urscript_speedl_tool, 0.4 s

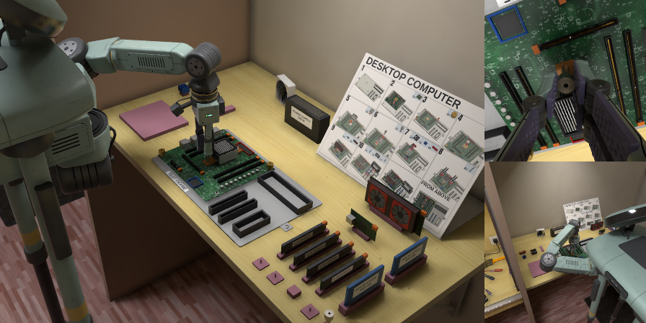R -90 835 1191, 0 100 1, -29 -1 96, 15. Base. Camera 1761, 0 60 80, 100 0 0

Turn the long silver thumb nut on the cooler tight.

speedl(in_tool([0.001, 0.001, 0.000, 0.01, 0.00, 0.32]), a=5)
rq_move(190)
set_base([0.000, 0.000, 0.000])
